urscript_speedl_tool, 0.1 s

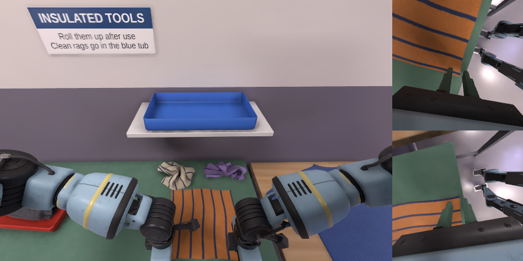R 131 606 208, 1 100 -1, 4 -1 -100, 24. L -88 607 212, -2 100 0, 4 1 -100, 24. Base. Head 0 36. Camera 634, 0 58 81, 100 0 0

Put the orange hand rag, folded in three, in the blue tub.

speedl(in_tool([0.000, -0.004, 0.016, 0.00, 0.00, 0.00]), a=5) # right
rq_move(200) # right
speedl(in_tool([0.002, -0.001, 0.025, 0.00, 0.00, 0.00]), a=5) # left
rq_move(199) # left
set_base([0.000, 0.000, 0.00])
set_head([0.00, 0.00])
